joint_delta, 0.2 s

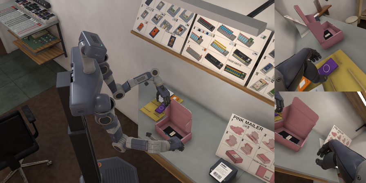R joints 2 16 40 109 38 -96 -56, 458 -303 174, 25 11 -96, 87 41 28, 11, tips 15 34 124, 21 59 126, 4 59 126, -12 60 121, -28 62 110. L joints 21 24 -13 82 42 -93 -59, 487 174 78, -9 -6 -99, -52 86 0, 62, tips 15 -9 124, 21 -85 125, 4 -86 125, -12 -86 122, -27 -84 110. Torso joints 696. Base. Camera 139 -1238 1545, 9 73 -68, 99 -16 -5

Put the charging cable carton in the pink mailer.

R500500500501500500500501t500500500i500500500m500500499r500501500l500501500 L499464506504477554524501t500501500i500500500m500500500r500500500l499496499 B500500500
